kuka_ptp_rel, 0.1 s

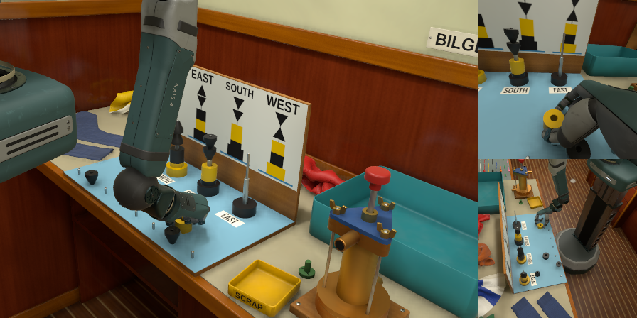R joints 9 82 117 -68 50, 489 -32 851, 41 40 -82, 69 -72 0, 20, tips 16 22 124, 15 70 125, 7 44 72. Torso joints 868. Camera -267 -483 1400, 83 37 -41, 43 -90 6

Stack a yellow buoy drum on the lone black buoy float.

PTP_REL {A1 0.13, A2 -1.41, A3 1.02, A4 0.39, A5 -0.09}
GRIP(4.5)
SET_thumb({thumb_x -0.7, thumb_y 1.4, thumb_z 0.3})
SET_index({index_x 0.1, index_y -1.1, index_z 0.6})
SET_middle({middle_x 0.0, middle_y 0.0, middle_z -1.3})
